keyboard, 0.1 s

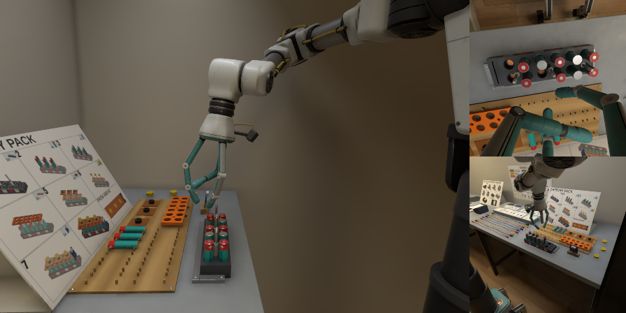R -58 230 573, -13 98 -13, -53 -18 -83, 49, tips 0 53 154, 18 9 200, -17 10 199. Base. Camera 351, 1 21 98, 100 -5 0

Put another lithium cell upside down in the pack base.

> a21 f3 s4 k1 e6 j2
